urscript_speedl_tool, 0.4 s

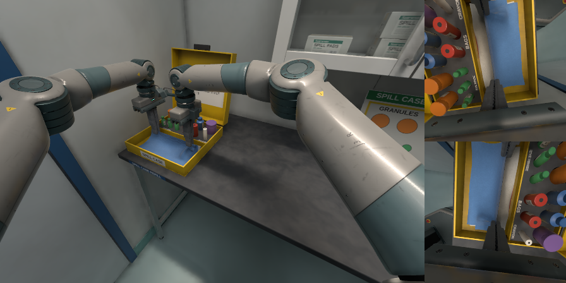R -92 416 557, 0 100 0, 50 0 87, 2. L -253 417 649, 0 100 -1, -50 0 -87, 2. Base. Head -2 36. Camera 478, 0 59 81, 100 0 0

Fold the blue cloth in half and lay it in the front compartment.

speedl(in_tool([0.000, 0.028, 0.037, 0.00, 0.00, 0.00]), a=5) # right
rq_move(255) # right
speedl(in_tool([0.000, -0.027, 0.037, 0.00, 0.00, 0.00]), a=5) # left
rq_move(255) # left
set_base([0.000, 0.000, 0.000])
set_head([0.00, 0.00])
